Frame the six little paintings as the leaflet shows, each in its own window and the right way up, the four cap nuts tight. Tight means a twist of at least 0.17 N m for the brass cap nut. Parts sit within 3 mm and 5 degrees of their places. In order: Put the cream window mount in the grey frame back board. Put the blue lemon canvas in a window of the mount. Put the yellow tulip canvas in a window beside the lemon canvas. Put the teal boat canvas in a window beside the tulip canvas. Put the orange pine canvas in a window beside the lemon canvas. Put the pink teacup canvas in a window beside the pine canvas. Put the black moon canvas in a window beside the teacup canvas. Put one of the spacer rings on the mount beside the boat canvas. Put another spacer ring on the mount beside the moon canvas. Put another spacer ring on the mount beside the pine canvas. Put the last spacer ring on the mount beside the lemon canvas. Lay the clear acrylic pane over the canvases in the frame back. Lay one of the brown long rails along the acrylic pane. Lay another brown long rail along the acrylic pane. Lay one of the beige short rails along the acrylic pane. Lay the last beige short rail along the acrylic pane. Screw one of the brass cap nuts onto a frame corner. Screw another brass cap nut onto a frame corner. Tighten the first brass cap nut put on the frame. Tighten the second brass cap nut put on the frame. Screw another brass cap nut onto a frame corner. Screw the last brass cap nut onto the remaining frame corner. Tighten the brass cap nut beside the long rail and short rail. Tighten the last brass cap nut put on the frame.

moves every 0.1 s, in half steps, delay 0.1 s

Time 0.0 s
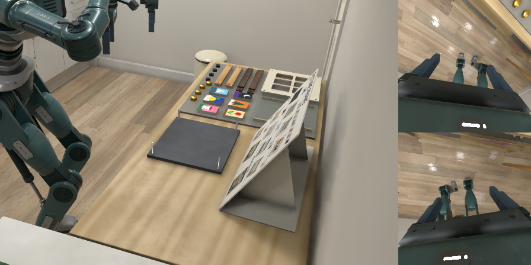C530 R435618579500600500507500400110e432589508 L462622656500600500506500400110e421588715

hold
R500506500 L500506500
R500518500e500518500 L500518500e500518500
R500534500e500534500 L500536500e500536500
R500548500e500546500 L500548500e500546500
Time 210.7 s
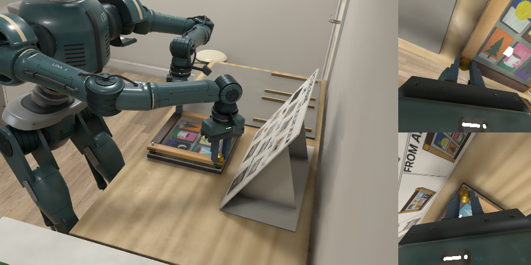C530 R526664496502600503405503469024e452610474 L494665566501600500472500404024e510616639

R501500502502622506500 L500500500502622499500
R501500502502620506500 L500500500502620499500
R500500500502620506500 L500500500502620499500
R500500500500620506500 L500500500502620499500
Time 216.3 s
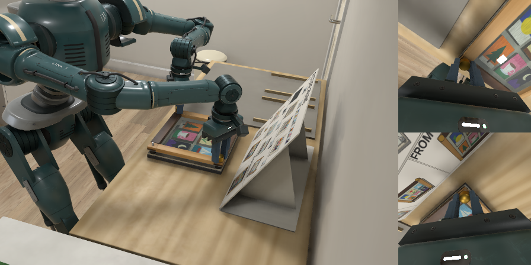C530 R526664496502600502421503439024e452609474 L494665566500600501505501400024e509617639

R501500502501620504500 L502500499500620500500
R501500502499622504500 L502500499500622500500
R501500502500620506500 L502500499499620498500
R501500502502620506500 L502500499499620498500
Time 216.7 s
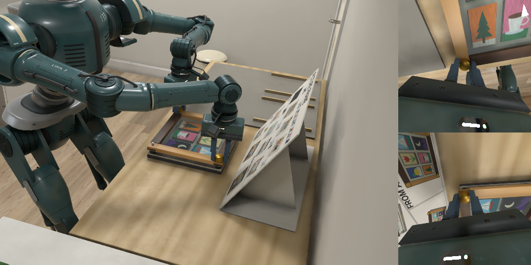C530 R526664496502600502403501524024e452610474 L494665566500600501425500434024e510616639

R501500502502620506500 L502500499502620499500e504490499
R501500502502620506500 L502500499502620499500
R501500502501620504500 L502500499500620500500
R502500501501620504500 L502500499500622500500
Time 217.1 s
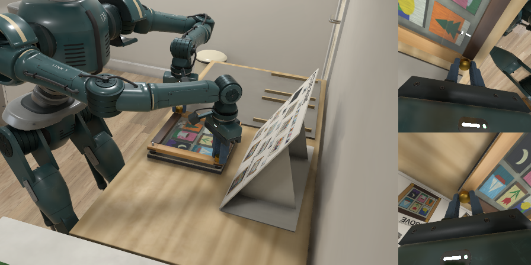C530 R526664496501600502458498591024e452610475 L494665566500600501401500517024e510614639

R502500499502622506500e500512506 L502500499500622500500
R502502499502622506500 L502500499500620500500
R502502499501620504500 L502500499500620500500
R502502499501620504500 L502500499500622500500e502490499
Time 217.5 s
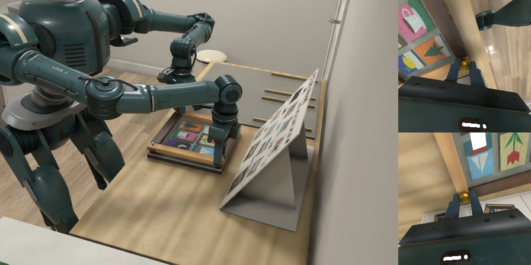C530 R526664496501600503545497589024e452612475 L494665566500600501452499588024e510613639

R502502499499620504500 L502500499500620500500
R500502500500622506500 L502500499499620498500
R500502500500622506500 L502500499499620498500
R500502500500622506500 L502502499502622499500
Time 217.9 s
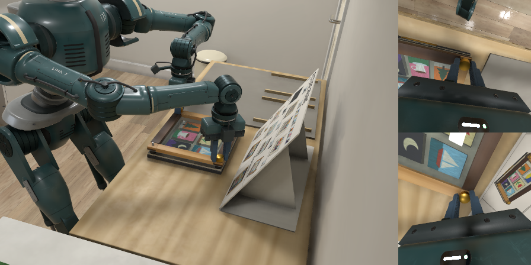C530 R526664496502600503598498521024e452613475 L494665566500600500538500592024e510612639

R500502500502620506500 L502502499502620499500
R499502498502620506500 L502502499502620499500e504490499
R499502498502604506514 L502502499500604500515
R499502498501522502507 L502502499500522500507
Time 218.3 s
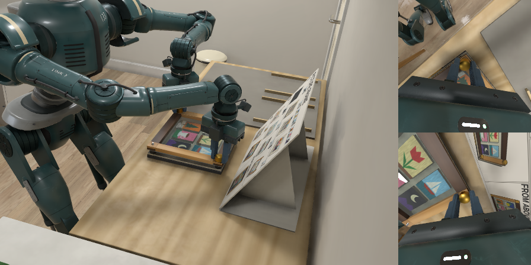C530 R526664496502600503577500437024e452614476 L494665566500600501596500527024e511611639

R500502500500434500500 L500500500500432500500
R500502500501388498500 L498500501500388500500
R501502502501378496500 L500502500500378500500
R502502499500378494500 L500502500500380500500
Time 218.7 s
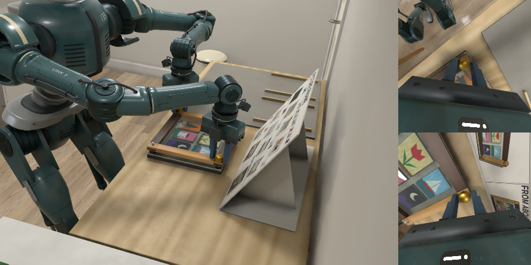C530 R526664496501600503591500458031e452614476 L494665566500600501586500551031e511611639

R501500498501378496500 L500500500500380500500e500500500
R501502498501380496500 L502500499499380498500
R501502502500380494500 L502500499499378498500
R500500500500380494500 L498500501500380500500
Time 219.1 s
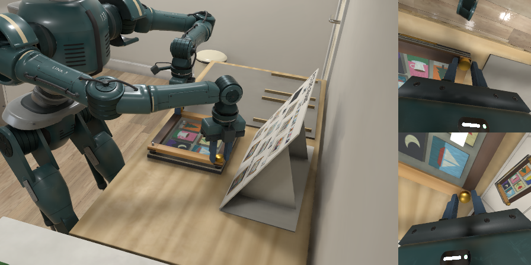C530 R526664496501600503583497555031e452612475 L494665566501600501502499600031e510612639

R502502499498380494500 L500502500500380500500
R502502499499380496500 L500500500498380501500
R500500500501378496500 L500500500498380501500e499498498
R500500500501380496500 L500500500500380500500
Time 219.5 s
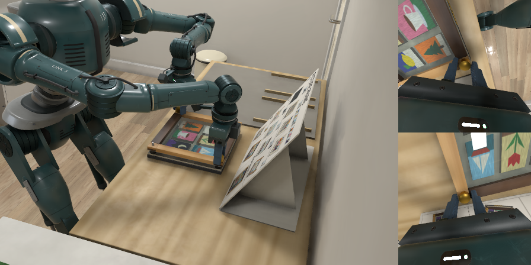C530 R526664496501600502509497600031e452611475 L494665566501600500423500564031e510613639

R501500502500380494500 L499500498500380500500
R501500504501378496500 L500502500498378501500
R499500502501380496500 L500502500498380501500
R499500502501380496500 L500500500500380500500
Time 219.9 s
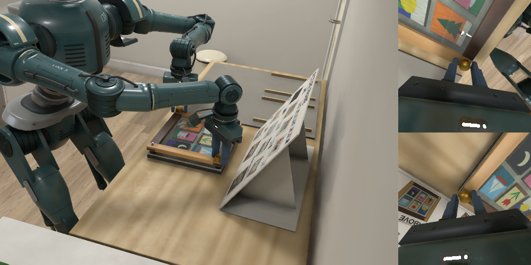C530 R526664496501600503436499577031e452610475 L494665566501600501400501491031e510614639

R500500500501380496500 L500500500500380500500
R502500499501380496500 L500502500500380500500
R499500498498378494500e500504500 L500502500498378501500e499500502
R500502500498378494500 L502500499498378501500
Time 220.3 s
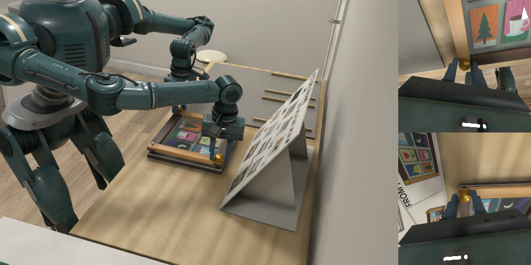C530 R526664496501600503401502487031e452609475 L494665566500600501454501411031e510616639

R500502500501380496500 L502500499500380500500
R501500498501380496500 L500502500500380500500
R501502498499380496500 L500502500500380500500
R500502500498380494500 L502500499500378500500
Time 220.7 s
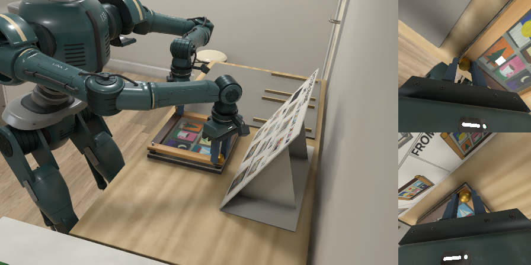C530 R526664496501600503439503421031e452609474 L494665566500600501530501405031e509617639

R501500502501396496489 L500500500500396500489
R500500500500480500500 L500500500499480498500e501494498
R501500502501568502500 L500500500500568500500
R503500503501612504500 L502502499500612500500
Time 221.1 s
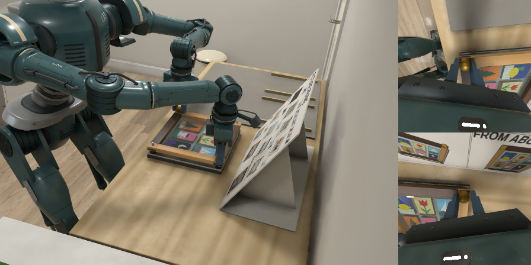C530 R526664496501600502494503400026e452608474 L494665566500600501579500438024e509618639

R502500501501622504490 L502502499500620500490
R502502499501622504490 L500502500500620500490
R502502499501622504490 L500502500500620500490
R502502499502622506500 L502502499502620499500
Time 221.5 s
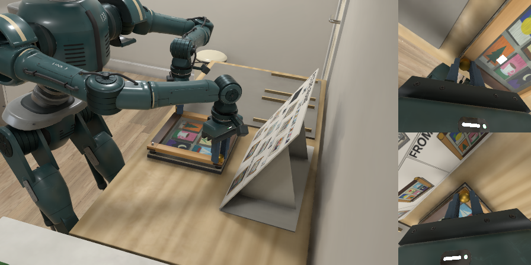C530 R526664496502600502421503439024e452609474 L494665566500600500505500400024e509617639

R502502499502622506500 L502502499502622499500
R502502499500622506500 L502502499502622499500e504488501
R499502498500622506500e499510502 L502502499502622499500
R499502498502622506500 L502502499502622499500
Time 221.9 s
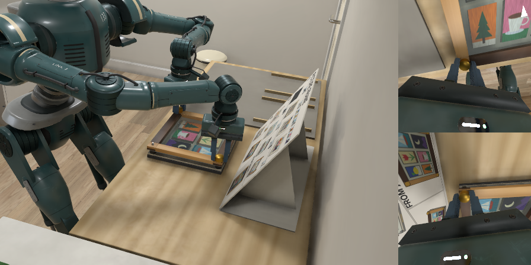C530 R526664496502600503403501524024e452609475 L494665566500600500425500434024e510615639

R499502498502622506500 L502502499502620499500
R498502499502622506500 L502502499500622500500
R498502499502620508500 L502502499500622500500
R498502501502620508500 L502502499501620498500
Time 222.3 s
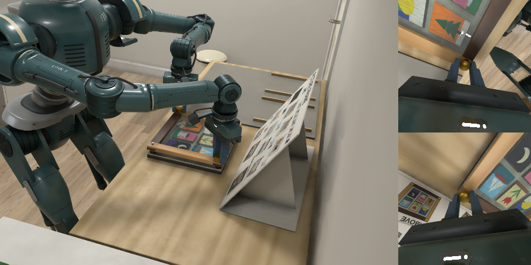C530 R526664496503600502458499591024e452611474 L494665566500600500402500517024e510614639

R498502501504620507500 L502502499499620498500
R498502501503620505500 L502502499499622498500e501486498
R498502501502622506500 L502502499500622500500
R498502501502622506500 L500502500500622500500
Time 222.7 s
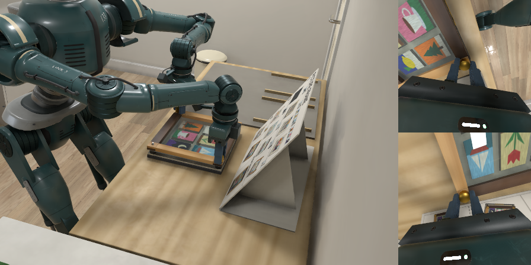C530 R526664496502600502554497584024e452611475 L494665566500600501462499592024e510612639

R499502502502622506500 L499502498500624500500
R501502502502622506500e497514505 L500502500502624499500
R500502500501624504500 L500502500500624500500
R502502499501624504500 L498502501502624499500
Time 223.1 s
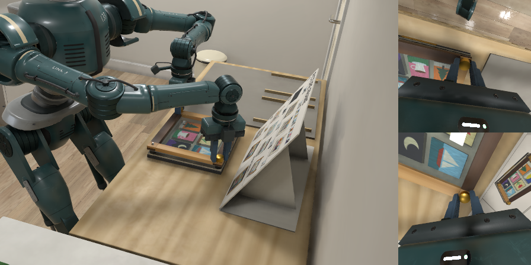C530 R526664496501600502598499522025e452613476 L494665566500600500537500593025e511612639

R500502500501624504500 L498502501502624499500
R502502501499622504500 L500502500500624500500
R502502499501616504500 L500502500500614500500
R502502499501574504500 L500502500500574500500
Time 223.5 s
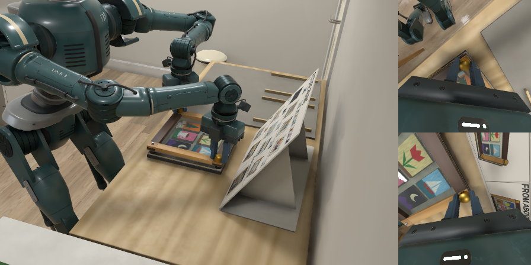C530 R526664496502600502578500438024e452614476 L494665566500600500596499528025e511611639

R499502498501528502500 L500502500502530499500
R500502500
hold
hold
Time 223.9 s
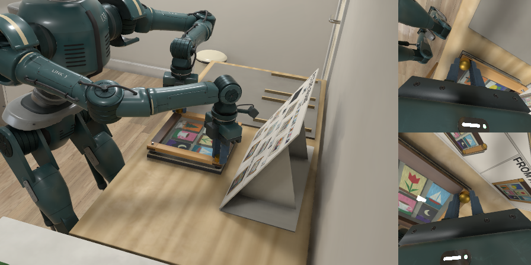C530 R526664496502600502554501416024e452615476 L494665566500600500600500496024e511611639

R500502500501502502515 L501502502500500500515
R500502500501502502507 L501502502500500500507
hold
hold
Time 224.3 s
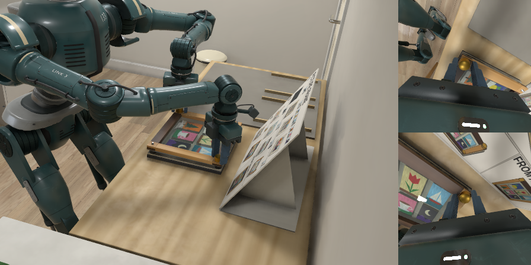C530 R526664496501600503553501415031e452615476 L494665566500600500600500496031e511611639

R501502498500492500500 L500502500502494499500e503494497
R501502498499460498500 L500502500500462500500
R500502500501426496500 L500502500500426500500
R501502502501410496500 L502502499500408500500
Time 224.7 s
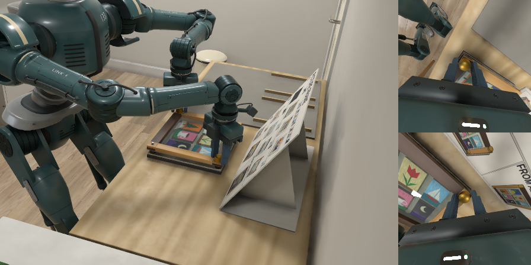C530 R526664496501600502569501427031e452614476 L494665566500600500599500514031e511610639

R501502502501406498500 L501502498500406500500
R502502501499406498500 L501502498500404500500
R502502499499406496500 L502502499500404500500
R501502498501406496500 L502502499499406498500
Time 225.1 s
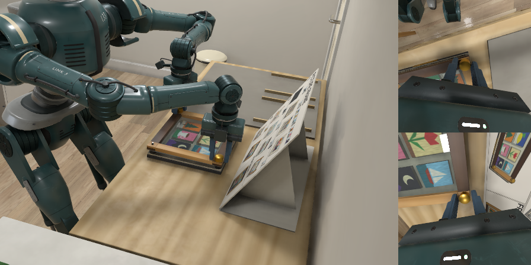C530 R526664497501600503599499488031e452613476 L494665566500600501566500575031e511612639

R501502498501408496500 L504502499499406498500e501498502
R501502498499408496500 L501502498500406500500
R499502498499406496500 L504502499500406500500
R500502500501406496500 L502502499500408500500
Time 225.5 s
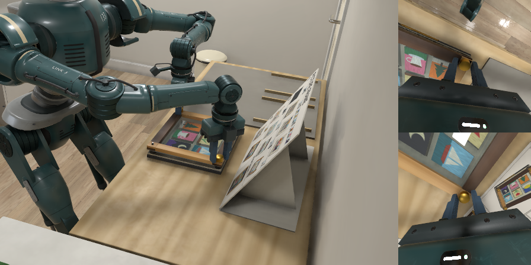C530 R526664496501600502584498555031e452612475 L494665566500600501502499600031e511612639

R502502499501412496500 L502502499500412500500
R502502499499446498500 L500502500500444500500
R502502499500480500500
hold
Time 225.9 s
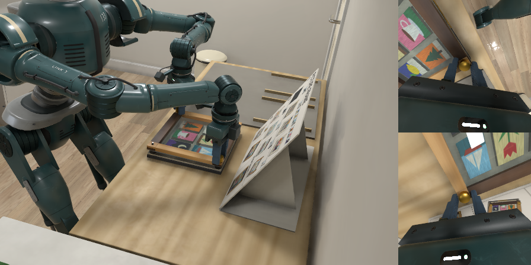C530 R526664496501600503547497588031e452611475 L494665566500600500453500589031e510613639

R502502499500500500469 L502500499500500500469
hold
R501502502
hold
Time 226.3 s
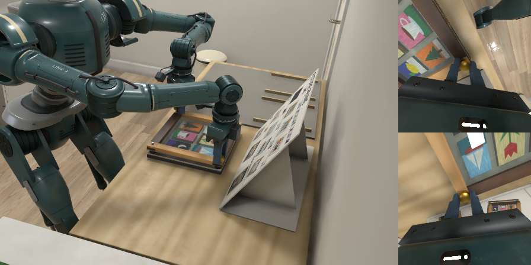C530 R526664496501600503546497589024e452611475 L494665566500600500453500588024e510613639

R501502502500508500500 L502502499500508500500
R501502502500540500500 L502502499500540500500
R499502502501576502500 L500502500500576500500
R501502502501594504500 L499502498500594500500
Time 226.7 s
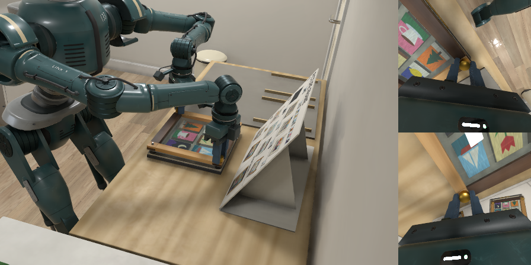C530 R526664496502600502561498579024e452611475 L494665566500600501470499595024e510613639

R501502502503598503500e501514504 L499502498502598499500
R501502502502596501500 L498502499500598500500
R501502502502596501500 L499502498500596500500
R502502501501596504500 L500502500500598500500e502490499
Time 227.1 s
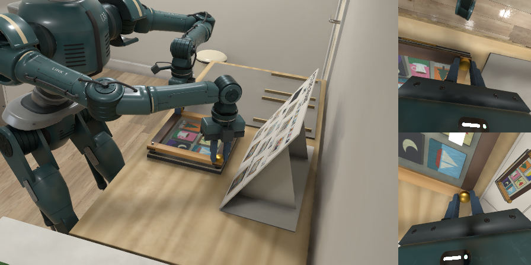C530 R526664496502600502598498521024e452613476 L494665566500600501538499593024e510612639

R502502501501596504500 L500502500500598500500
R502502501501596502500 L498502501500598500500
R502502499501596504500 L498502501502596499500
R501502498501596504500 L500502500502596499500
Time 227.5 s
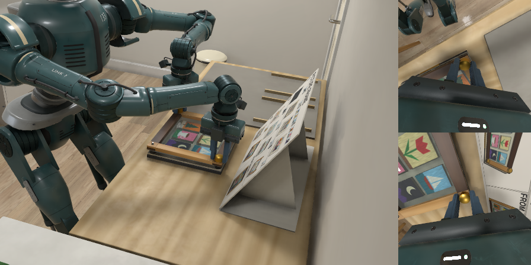C530 R526664497502600503584500446024e452614476 L494665566501600500592499538025e511611639

R499502498501590504515 L500502500500590500515
R499502498501558504512 L500502500500558500512
R499502498501524502500
hold
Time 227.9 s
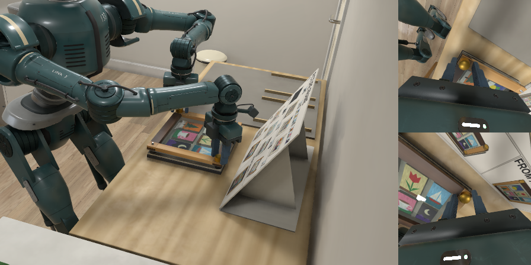C530 R526664497502600503554502416036e452615476 L494665566501600500600499496036e511611639

hold
hold
R500472500 L503476503500496500500
R497442497500492500500 L508454508500484500500
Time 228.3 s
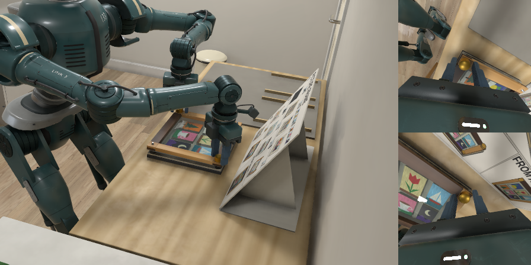C530 R526664496502600503553502415036e452615476 L494665566500600500600500497036e511611639

R478424489500464500500 L525456522500452500500
R457430478500432500504 L539474537502420499504
R442452468500408500500 L545490546500402500500e466478553
R432474464499392498500e457490427 L543498551500394500500
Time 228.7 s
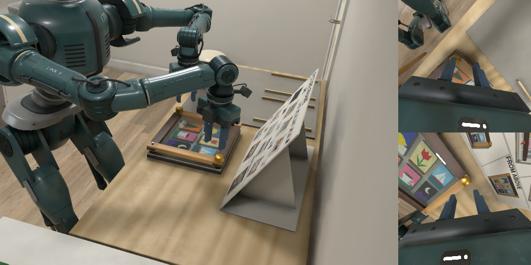C530 R520649493501600503579501438040e450609469 L500657572501600501592499538040e508607644

R428486463499384498500e451488426 L537500554500392500500
R428488463500384500500e446476430 L532500556500392500500
R428490463500384500500e445476436 L526500559500392500500
R426490464500384500500e443482441 L523500562500392500500
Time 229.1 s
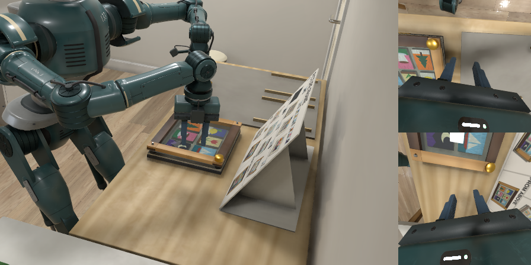C530 R504646485499600501598501518040e439606454 L508657584500600501536499593040e499603656

R428490463500384500500e440480446 L521500563500394500500
R428488462500384500500e436472449 L517500564500394500500
R428488462500384500500 L514500567502392499500
R428490463501386502500 L510500568502392499500
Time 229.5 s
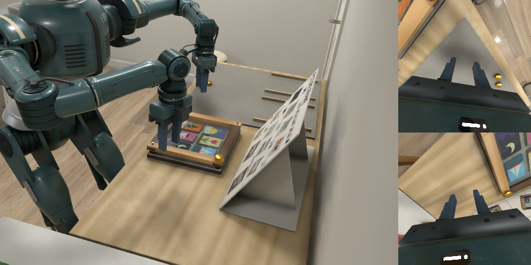C530 R489644477499600500550501586040e426601442 L512657597499600500457499590040e487599666

R430490463501386502500 L508500568500394500500
R430492463500386500500 L507500571499394498500
R428490463500384500500 L505500571500392500500
R428490463501384502500 L503500572500392500500
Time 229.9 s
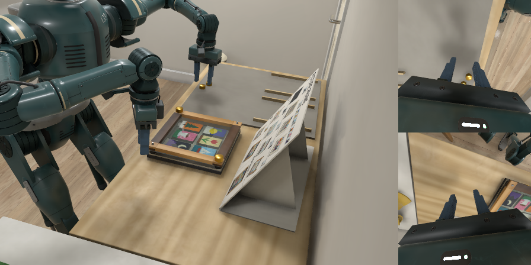C530 R473642469499600499468501595040e411601434 L514657612500600500405500532040e474595673

R430490463501384502500 L503500572502392499500e445486517
R430490463501384502500 L503502572502394499500e448490514
R430488463501384502500 L504512567502400499500e457488510
R428490463501386502500 L502528560500410500500e468490504
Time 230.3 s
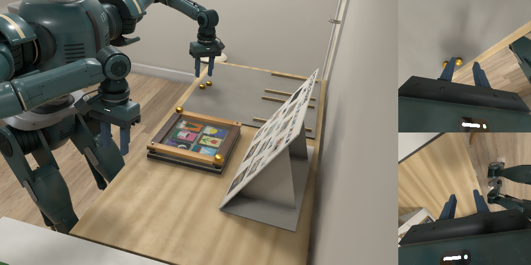C530 R458640461500600498407501537040e394600429 L514657628500600501411500454040e461591677

R428490463501386502500 L502540537500444500500
R428490463499384502500 L500542515500476500500
R430490463499384502500 L501528502
R430490465499386504500 L500510500
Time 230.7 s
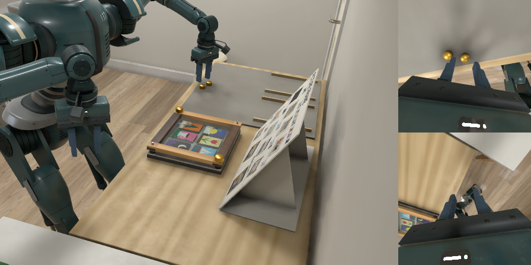C530 R442637454501600499411500454040e375600428 L515666634499600501433500426040e458590678

R429490465499388504500
R433490466501394504500
R457494478501430502500
hold
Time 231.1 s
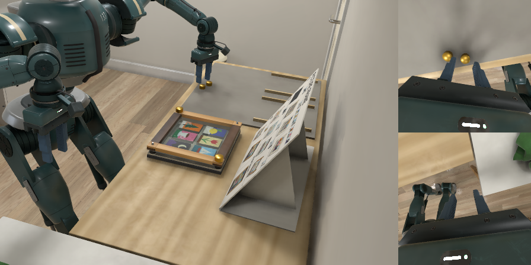C530 R428635446501600499469500405040e357599432 L515666634499600501432500426040e458590678

R500500500
hold
R500500500500500500500 L500502500
L499514498
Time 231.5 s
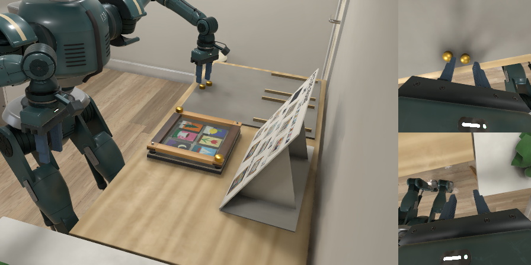C530 R428635446501600499474500403040e355599433 L515666634499600501432500426040e458590678

L501526498
L501530498
L499526498
L500516500
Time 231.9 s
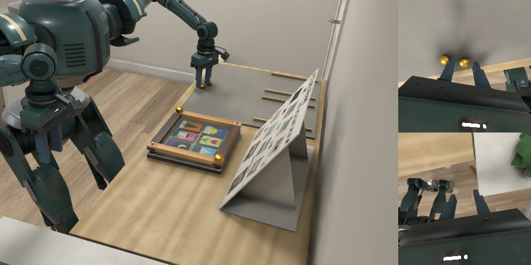C530 R428635446501600499474500403040e355599433 L515671634499600501432500426040e460590677

L500508500
L500504500
hold
L500500500500500500460
